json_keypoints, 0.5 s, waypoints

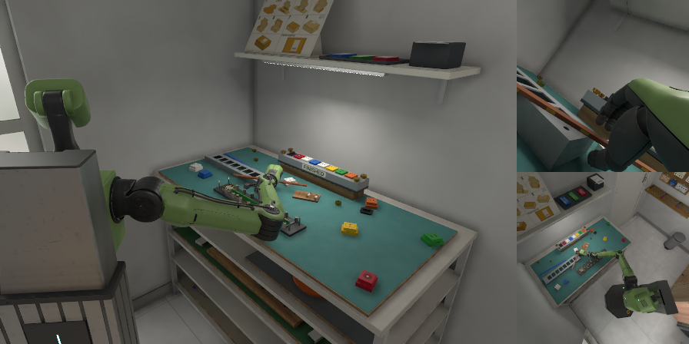R 579 -584 873, 64 -26 -72, 66 -27 70, 36, tips 15 22 125, 24 72 125, 6 73 125, -10 40 66. Base. Camera -734 -391 1483, 91 -9 -40, -9 -100 1
{"arm": {"points": [502.0, -552.8, 959.1, 560.8, -576.8, 853.5, 597.8, -592.1, 892.3], "thumb": [14.5, 21.7, 124.7], "index": [23.6, 72.4, 125.1], "middle": [6.2, 72.6, 125.1], "ring": [-10.1, 40.4, 65.8]}, "base": [0.0, 0.0, 0.000]}

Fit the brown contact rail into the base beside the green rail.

{"arm": {"points": [502.4, -553.0, 959.4, 567.6, -579.6, 860.5, 591.4, -589.4, 885.4], "thumb": [14.7, 33.4, 124.7], "index": [23.6, 64.2, 125.1], "middle": [6.2, 62.2, 125.2], "ring": [-10.0, 40.5, 65.2]}, "base": [0.2, 0.0, 0.000]}
